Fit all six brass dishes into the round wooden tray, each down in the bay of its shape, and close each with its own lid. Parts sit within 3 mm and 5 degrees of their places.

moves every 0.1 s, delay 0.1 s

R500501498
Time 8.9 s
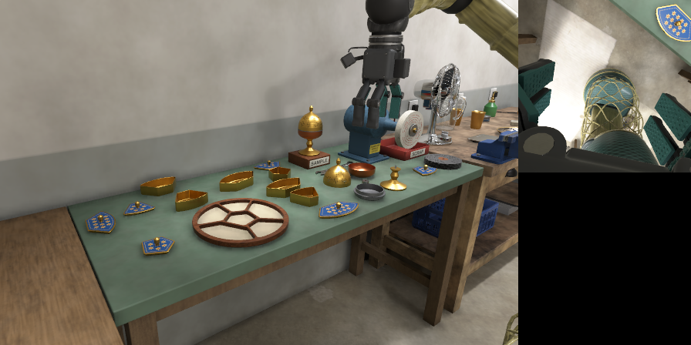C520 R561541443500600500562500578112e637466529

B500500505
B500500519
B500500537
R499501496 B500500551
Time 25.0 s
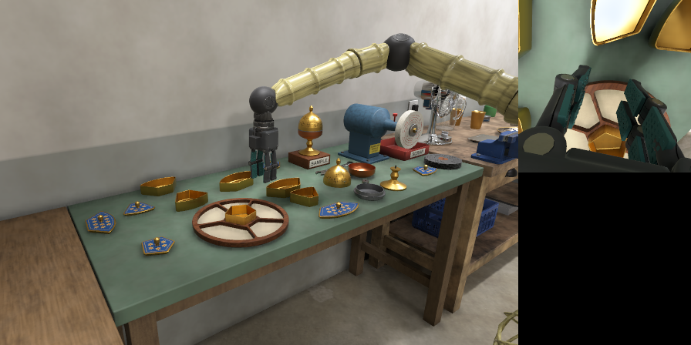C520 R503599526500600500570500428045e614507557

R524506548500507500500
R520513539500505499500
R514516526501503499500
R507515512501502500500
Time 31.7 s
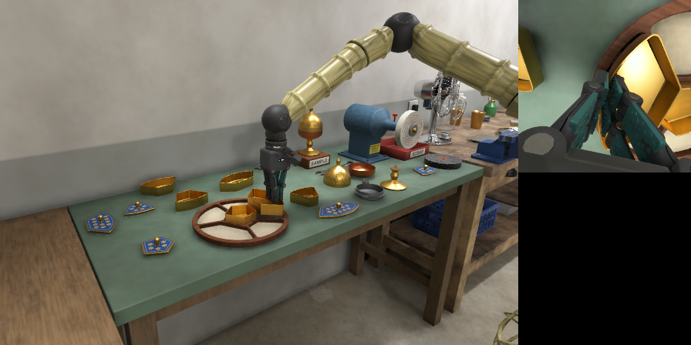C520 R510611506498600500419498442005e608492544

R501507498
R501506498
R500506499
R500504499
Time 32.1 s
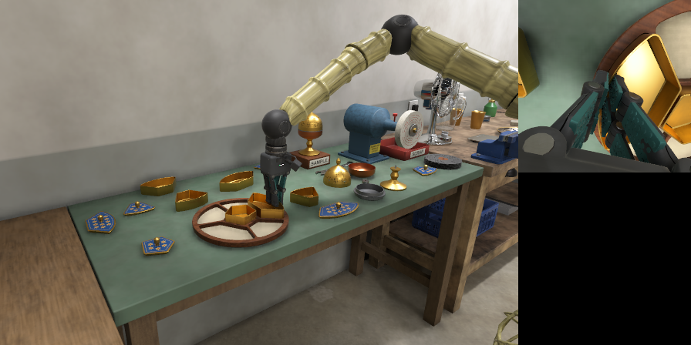C520 R510614506498600500419498442005e607494544

R501503498
R501502498
hold
hold
R501500499
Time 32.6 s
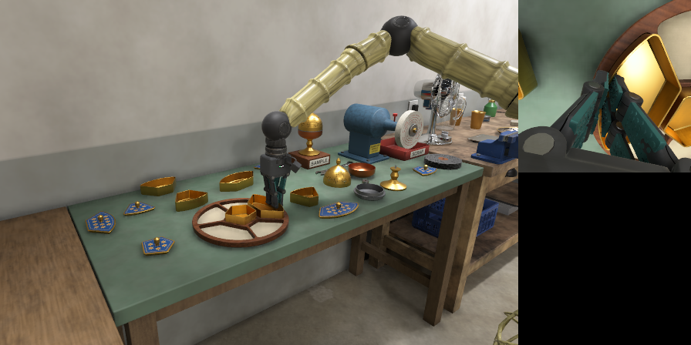C520 R510615506498600499419498442005e606495544

hold
hold
hold
R501500499
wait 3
R501500499500500500514
R501500499500500500510
hold
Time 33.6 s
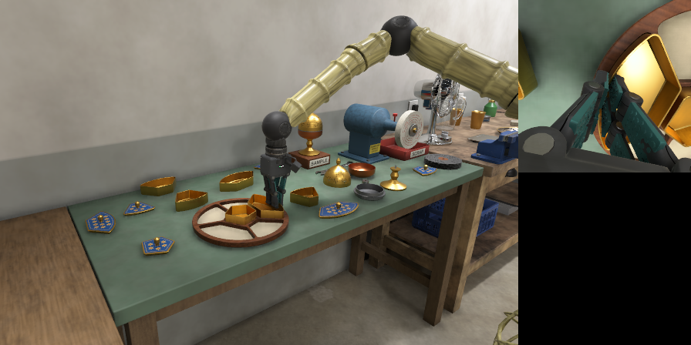C520 R510615506498600499418498442005e607495544

hold
R500498498500500500529
R500493498
R501486498500498501500
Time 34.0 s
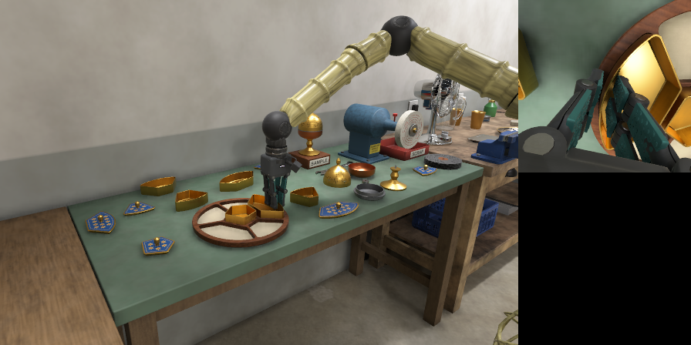C520 R510615506498600499418498442016e607494544

R504477502501493501500
R508472507501486500500
R515474514500474499500
R520480520500465499500
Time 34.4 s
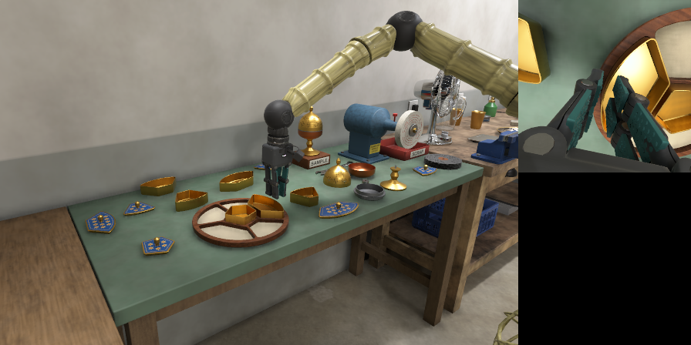C520 R512606508497600500425498433017e612491546

R521485524501461499500
R521488523501460499500
R522492523501460499500
R522496523501460500500
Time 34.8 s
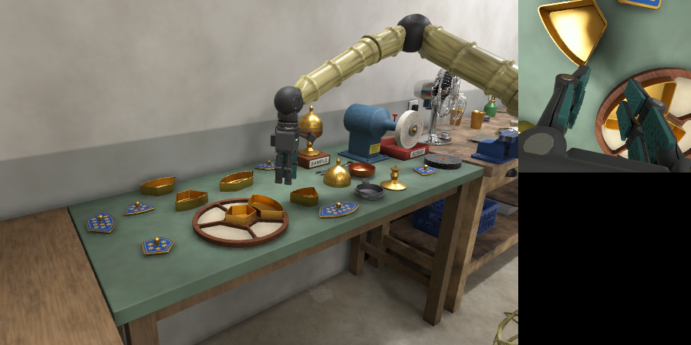C520 R520598518499600499473499404045e624493558

R522501523501460500500
R520507521501462499500
R516515517501469499500
R511520512501479500500
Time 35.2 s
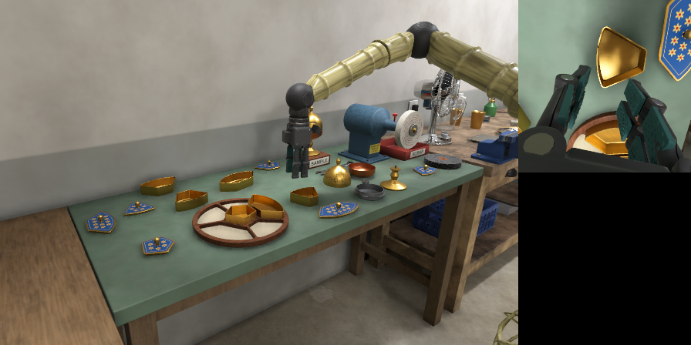C520 R530598528499600499532500405045e635498568

R506518505501489500500
R503513500
R501506498500499500500
hold
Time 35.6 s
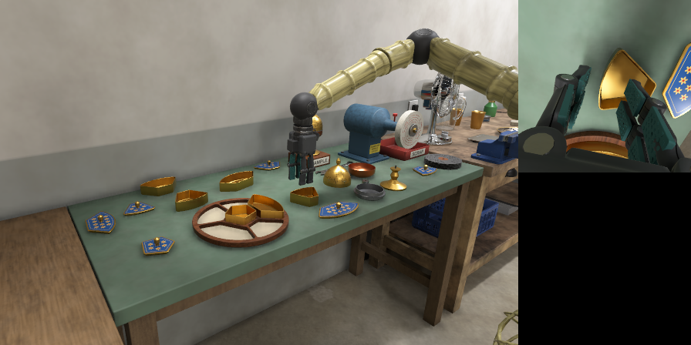C520 R533606532500600500551500414045e637503571

hold
R500500499
hold
R501500499500500500478
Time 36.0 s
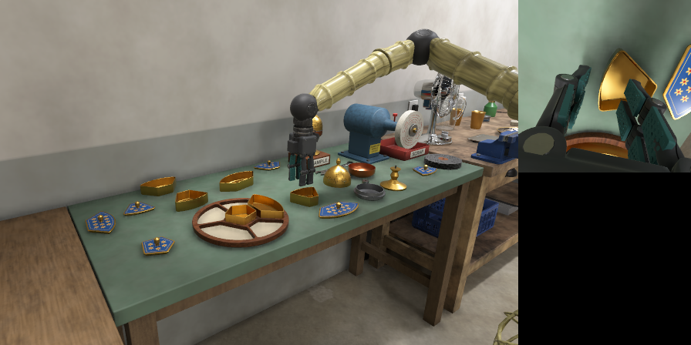C520 R533606532499600500552500414045e637503571

R501504500500501500500
R501511501500502500481
R501518501
R501523500
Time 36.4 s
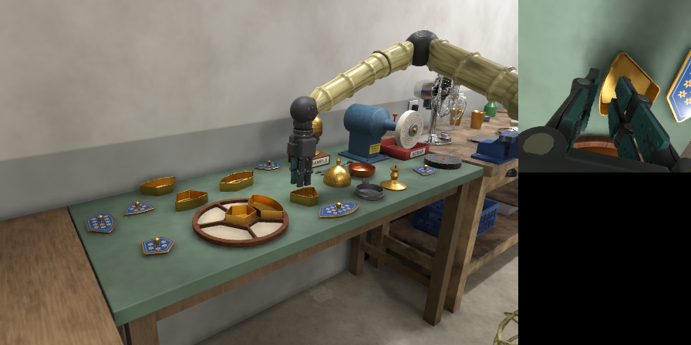C520 R533609532499600500550500414021e637504571

R501520499501500499500
R500513499
R501507498
hold
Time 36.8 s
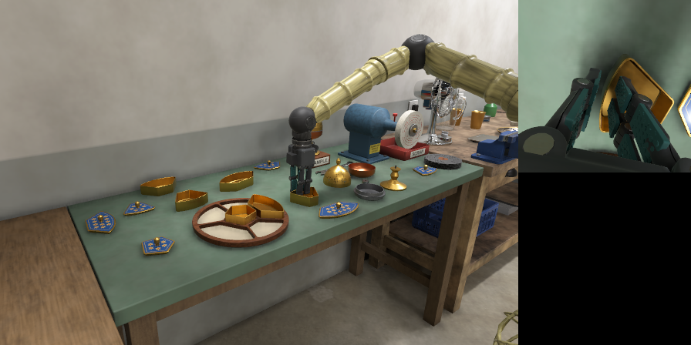C520 R533617533501600500550500413021e634507571

R501500499
R500499499500500501479
hold
R501500498500500500500
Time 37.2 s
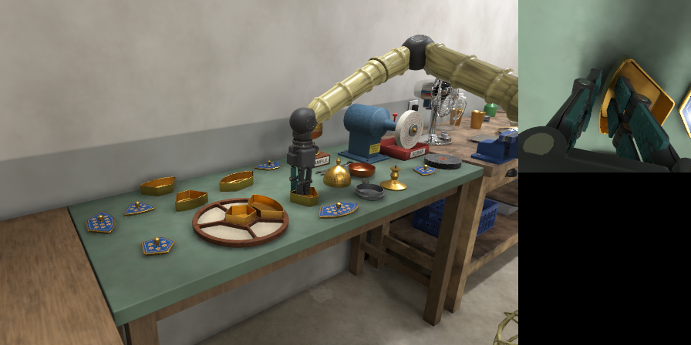C520 R533617533500600500550500413011e634507571

hold
hold
hold
R500494499
R499486498
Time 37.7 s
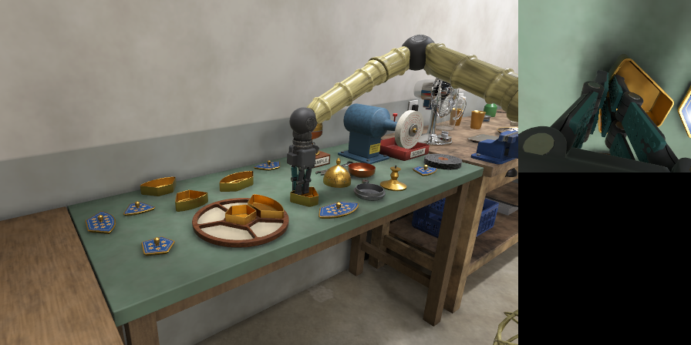C520 R533617533500600500550500413005e634507571

R492476496500502500500
R483471493500503500500
R468472489500505500500
R455477486500507500500
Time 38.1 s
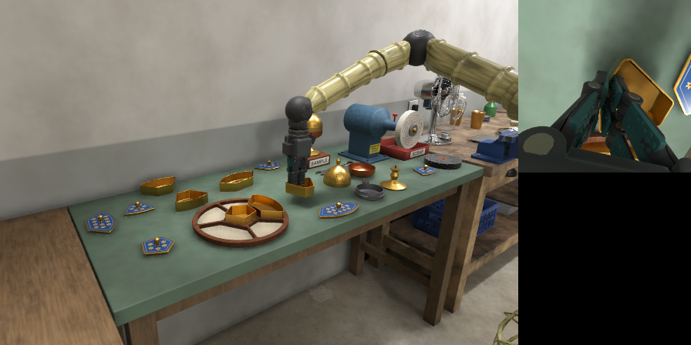C520 R527606531500600500547500412005e633503569

R448483485500508500500
R447487485500509500500
R447491484500509501500
R446494484501509501500
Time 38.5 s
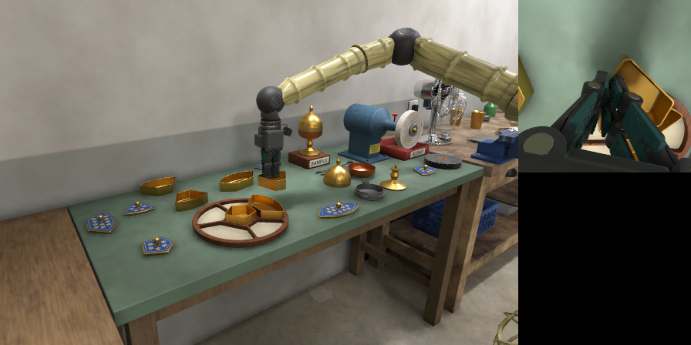C520 R505599525501600500536499407005e616502557

R448499485501508501500
R453505486500508501500
R465512490500506501500
R476516493500504501500
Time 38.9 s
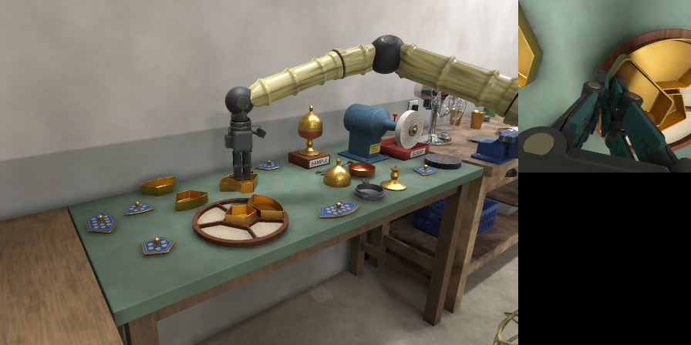C520 R483600519501600499524499403005e598508542

R488514496
R496510498501501501500
R500505499
R501502499
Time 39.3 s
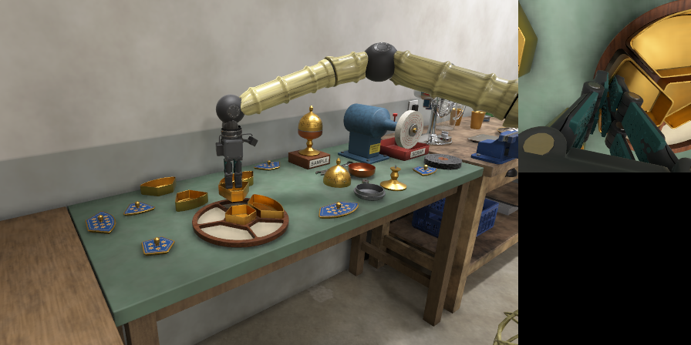C520 R478605518501600500521500402005e592513537

hold
hold
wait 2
R501503498
R502507498499500501500
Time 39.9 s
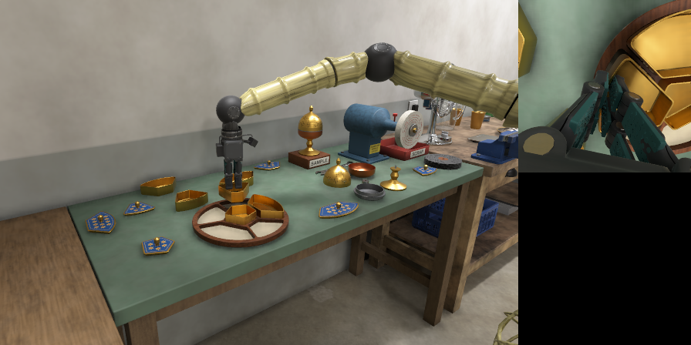C520 R478605518500600500521500402005e592514537

R502510498
R501511499
R501511499
R501509499
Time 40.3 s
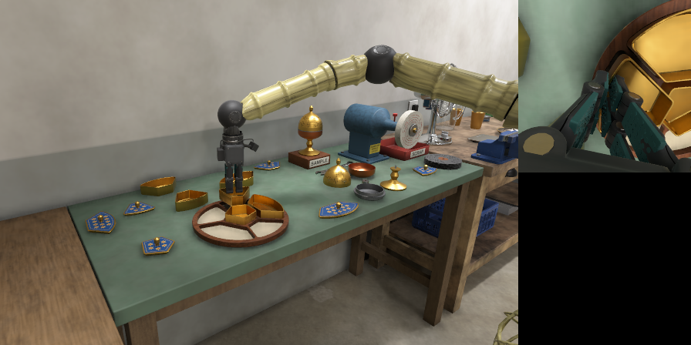C520 R478610518500600499521499402005e592516538

R501508499
R500507499
R500506499
R501505498
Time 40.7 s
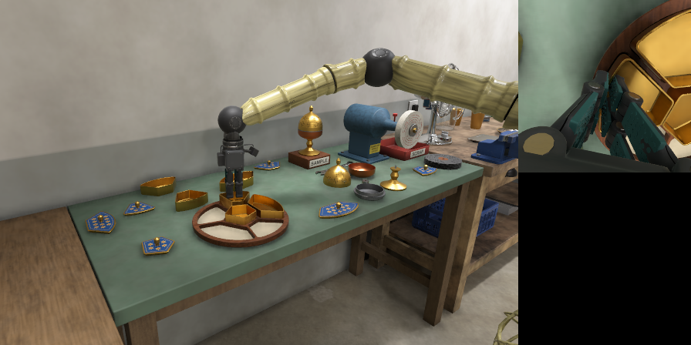C520 R478614518500600499521499402005e591518538

R501504498
R501503499
hold
hold
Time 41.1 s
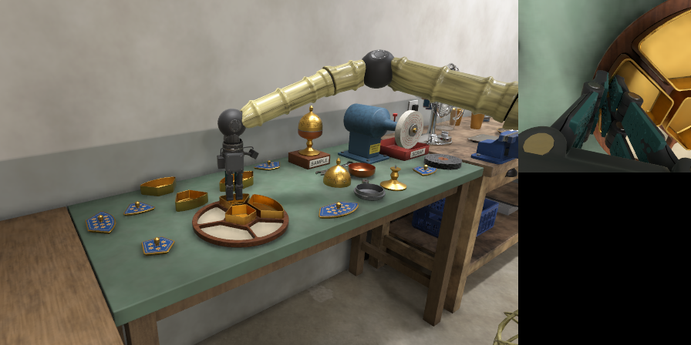C520 R478615518500600499521499402005e591519538

R501500499
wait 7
R501500499500500500514
R501500499500500500510
hold
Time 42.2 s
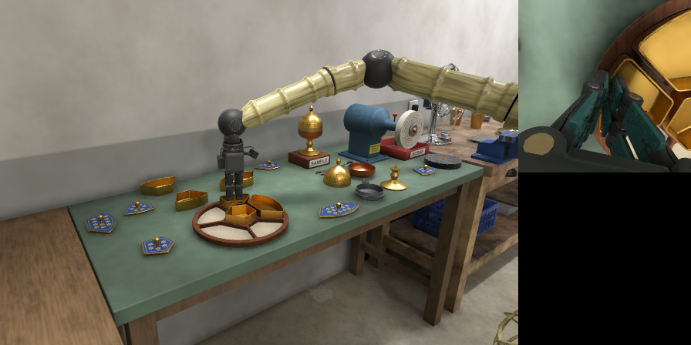C520 R478615518500600499521499402012e591519538

hold
R501498498500500500529
R500494498
R501488498
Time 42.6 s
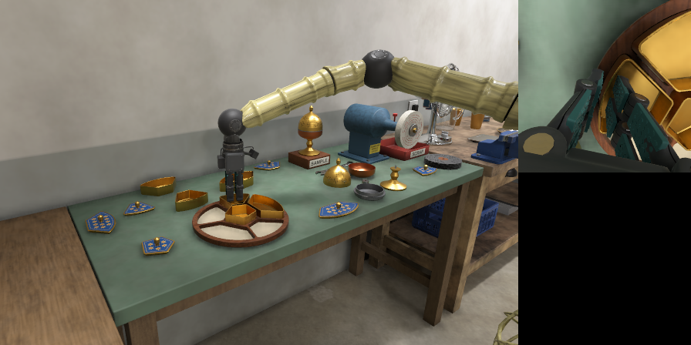C520 R478615518500600499521499402019e591518538

R505481497500498501500
R513477496500496501500
R527480494500491500500
R540486491500486499500
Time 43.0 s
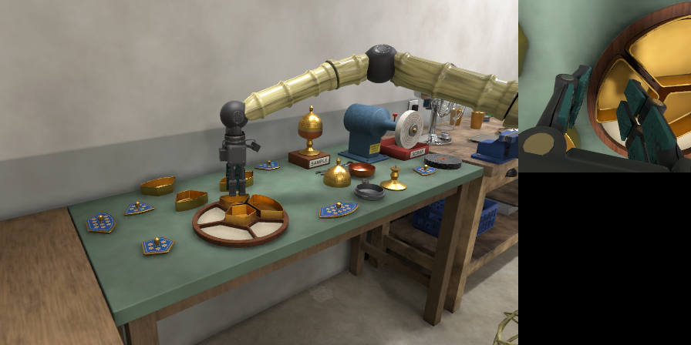C520 R481608518499600499524499403045e594514540

R546492490500484500500
R547496490500483500500
R541499491500485499500
R532501492500488499500
